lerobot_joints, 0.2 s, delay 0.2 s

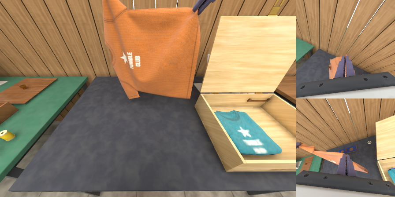R joints 147 41 -105 91 -71 70 -106, 541 -148 1292, 70 27 -67, -15 -85 -50, 3. L joints 134 19 -95 55 -93 77 -107, 673 160 1351, 81 0 -58, 34 -81 48, 5. Torso joints 310. Base. Head 0 42. Camera 153 0 1286, 74 0 -67, 0 -100 0
{"right_j1.pos": 147.5, "right_j2.pos": 40.8, "right_j3.pos": -105.4, "right_j4.pos": 91.5, "right_j5.pos": -70.8, "right_j6.pos": 70.2, "right_j7.pos": -105.9, "right_grip.pos": 3, "left_j1.pos": 134.1, "left_j2.pos": 18.8, "left_j3.pos": -95.2, "left_j4.pos": 55.3, "left_j5.pos": -93.1, "left_j6.pos": 77.4, "left_j7.pos": -106.7, "left_grip.pos": 4, "t1.pos": 310.1, "forward.pos": 0.0, "left.pos": 0.0, "turn_left.pos": 0.0, "pan.pos": 0.0, "tilt.pos": 42.1}

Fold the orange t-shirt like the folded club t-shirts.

{"right_j1.pos": 144.3, "right_j2.pos": 36.2, "right_j3.pos": -107.0, "right_j4.pos": 85.6, "right_j5.pos": -78.2, "right_j6.pos": 69.0, "right_j7.pos": -116.5, "right_grip.pos": 0, "left_j1.pos": 134.0, "left_j2.pos": 19.4, "left_j3.pos": -95.2, "left_j4.pos": 56.5, "left_j5.pos": -93.9, "left_j6.pos": 76.9, "left_j7.pos": -97.7, "left_grip.pos": 5, "t1.pos": 310.1, "forward.pos": 0.0, "left.pos": 0.0, "turn_left.pos": 0.0, "pan.pos": 0.1, "tilt.pos": 42.1}
